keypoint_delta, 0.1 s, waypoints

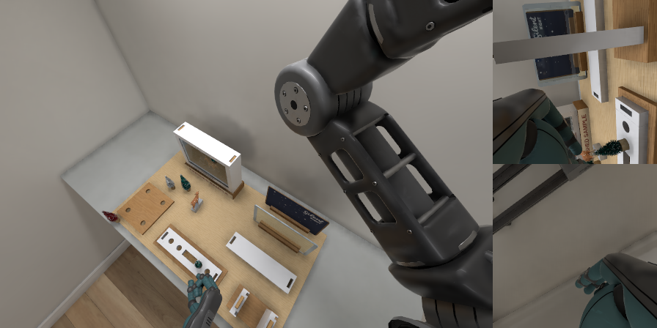R 120 -273 192, -50 -36 79, 21 -93 -29, 96, tips 15 -12 123, 21 106 124, 4 106 125, -13 107 122. L -137 645 38, -55 50 67, -77 0 -64, 1, tips 15 -35 125, 16 -58 126, 7 -44 75, -10 -40 66. Base. Head -36 57. Camera 767, 0 84 54, 100 0 0

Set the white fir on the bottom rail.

R500499500i500500500r500500500 L512494517503501503496501497t500495499i501507500m500501500r500499499 B500500500
